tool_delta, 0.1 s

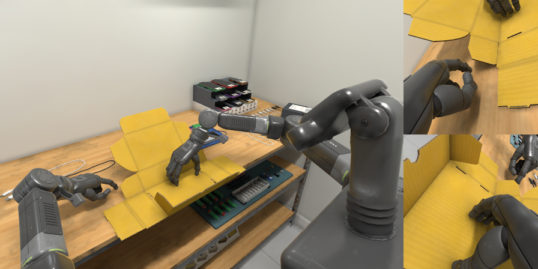R -41 548 698, -1 100 0, -78 0 -63, 77, tips 15 0 124, 21 92 126, 4 92 125, -13 95 122, -27 94 107. L -308 557 579, 11 97 21, -39 24 -89, 0, tips 33 -78 95, 29 -110 121, 6 -40 64, -10 -38 59, -22 -37 55. Base. Camera 1384, 1 47 88, 100 -3 0

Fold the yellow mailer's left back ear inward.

R501498517504501500501t499500500i500501500m500501501r500500500l500502500 L509476512500501508500t500500500i500500500m500500501r500500500l500499500 B500500500
